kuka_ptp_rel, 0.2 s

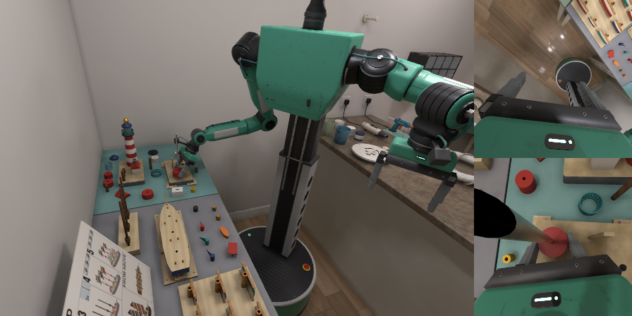R joints -30 -6 34 112 20 -51 -17, 295 -464 54, 52 -20 -83, -36 -93 1, 57. L joints 45 78 -37 122 87 -102 40, 443 421 451, 0 0 -100, 0 -100 0, 110. Torso joints 903. Base. Camera 1039 357 782, -73 -47 -50, -57 82 7

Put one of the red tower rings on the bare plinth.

R: PTP_REL {A1 0.21, A2 0.08, A3 -0.24, A4 -1.41, A5 0.02, A6 1.19, A7 -0.27}
R: GRIP(51.4)
L: PTP_REL {A1 -0.03, A2 0.01, A3 0.00, A4 -0.08, A5 -0.01, A6 0.04, A7 -0.09}
